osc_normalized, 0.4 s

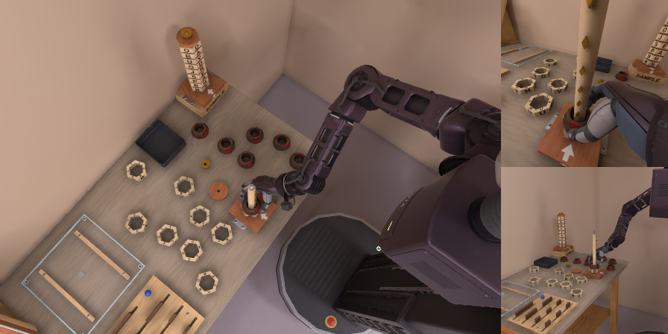R 402 94 69, 0 55 -84, 100 0 0, 49, tips 13 8 105, 20 70 105, 5 70 105, -9 35 52, -18 33 48. Base. Camera 265 278 1083, 20 -25 -95, -79 -61 0

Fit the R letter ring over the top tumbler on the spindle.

[0.203, -0.282, 0.268, -0.146, 0.011, -0.138, -0.31, -0.001, -0.015, 0.000, 0.000, 0.010, 0.000, 0.000, 0.010, 0.000, 0.000, 0.001, 0.008, 0.003, 0.000, 0.006, 0.000, 0.000, 0.000]
